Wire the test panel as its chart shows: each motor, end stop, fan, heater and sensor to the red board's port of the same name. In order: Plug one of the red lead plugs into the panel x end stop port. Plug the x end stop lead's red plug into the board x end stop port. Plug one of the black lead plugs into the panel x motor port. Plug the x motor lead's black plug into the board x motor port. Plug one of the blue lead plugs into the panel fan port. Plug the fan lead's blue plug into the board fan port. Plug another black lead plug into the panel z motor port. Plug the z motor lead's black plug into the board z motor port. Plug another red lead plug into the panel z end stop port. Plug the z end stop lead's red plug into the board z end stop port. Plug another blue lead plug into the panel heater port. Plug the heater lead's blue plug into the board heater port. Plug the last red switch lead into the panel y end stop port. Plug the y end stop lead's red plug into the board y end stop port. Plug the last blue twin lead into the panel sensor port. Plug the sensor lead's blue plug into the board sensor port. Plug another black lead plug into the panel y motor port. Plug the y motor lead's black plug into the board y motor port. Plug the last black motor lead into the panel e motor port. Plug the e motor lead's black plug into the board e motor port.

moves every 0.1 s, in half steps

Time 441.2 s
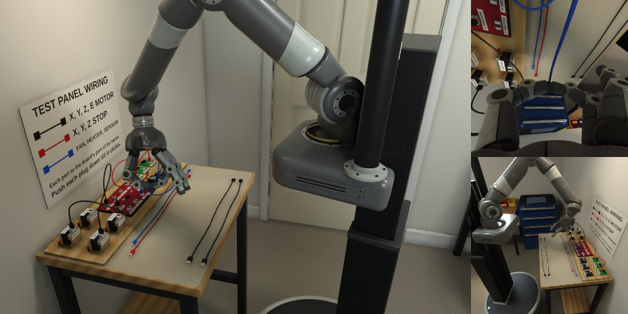C527 R436638478508593464599489493000t500487659i530594676m500510660r470594676e489505463

R481426542523504498500t500512492m500482488
R469448547529506497500m500481488
R460470551531506496500
R453486557535508498500
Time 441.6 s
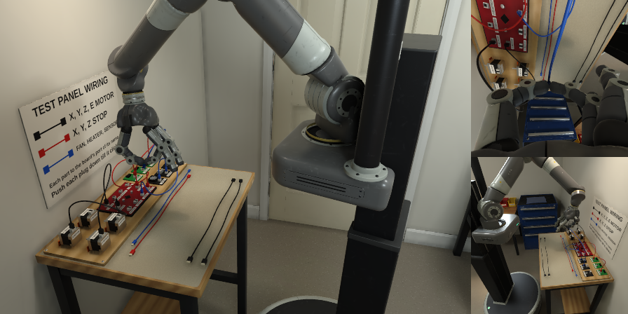C527 R430626489509598483599489487000t500487659i530594676m500510660r470594676e494502458

R451494560535508498500
R450496558535508498500
R449500555537508499500
R451504551537508499500
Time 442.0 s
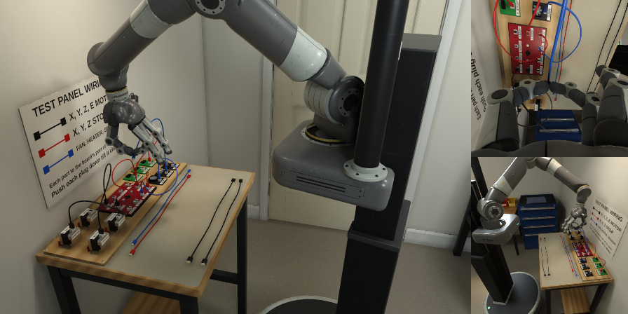C527 R421625501510599504597491479000t500487659i530594676m500510660r470594676e487510451

R458526546531506500500
R464554540524504501500
R471578530518502500500
R479594519513502500500
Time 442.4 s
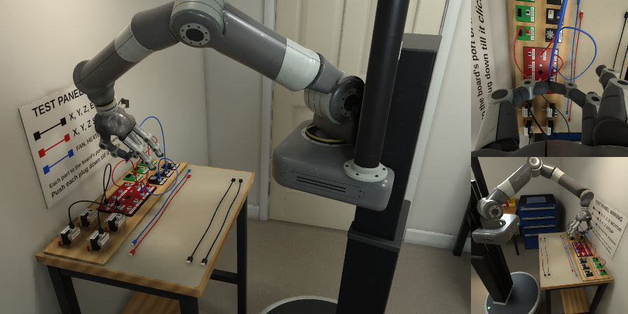C527 R412634511512596525596495473000t500487659i530594676m500510660r470594676e479524447

R477600513511502501500
R470596514508502502500
R465578516506500501500
R460554516
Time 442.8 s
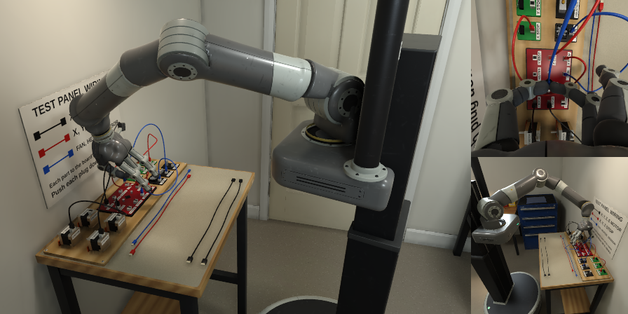C527 R406654515513594531596496472000t500487659i530594676m500510660r470594676e470541448

R465532511
R476518508499500502500
R487510504t500512493m500483490
Rt500508495i500499501m500489494r500499501
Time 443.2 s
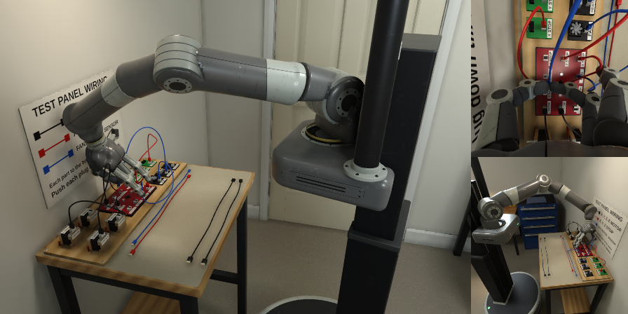C527 R400658517513594531596496472000t500487659i530595676m500510660r470595676e467548452

Rt500507496m500491495
Rm500490495
hold
hold
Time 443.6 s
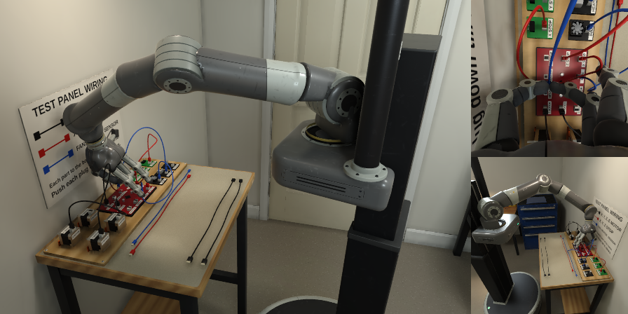C527 R400659517513594531596497472000t500487659i530594677m500510660r470594677e467548452

hold
hold
R497510514511498497500
R495518527522496493500
R497520523516498495500t500508495m500489494r500500499
